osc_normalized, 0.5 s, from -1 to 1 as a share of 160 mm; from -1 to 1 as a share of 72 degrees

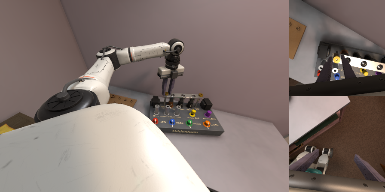R 330 -260 1093, 0 0 -100, 0 -100 0, 128. L 452 425 970, 0 0 -100, 98 -19 0, 31. Base. Head 62 40. Camera 110 75 1337, 36 68 -64, 88 -47 0

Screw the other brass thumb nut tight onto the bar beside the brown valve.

[0.000, 0.000, 0.000, 0.000, 0.000, 0.000, -1.00, 0.000, 0.000, 0.000, 0.000, -0.003, 0.813, 0.52, 0.000, 0.000, 0.000, 0.000, 0.000]
